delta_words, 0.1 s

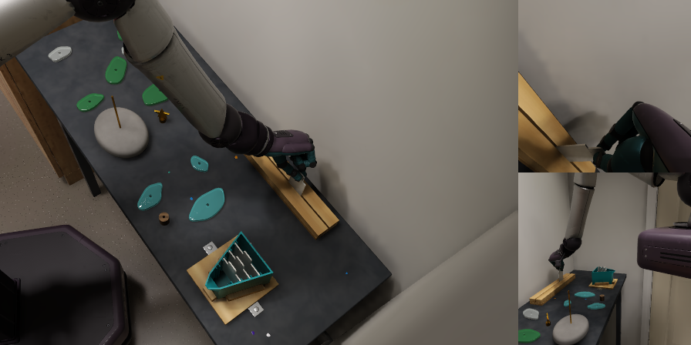R 175 879 474, 42 83 -37, 80 -13 59, 0, tips 15 40 124, 16 53 126, 7 44 68, -10 40 61, -21 40 55. Camera 1774, 9 88 47, 99 -10 0

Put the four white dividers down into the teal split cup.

R right 1 up 17t501509497i502492497m500500497r500501498l500501498
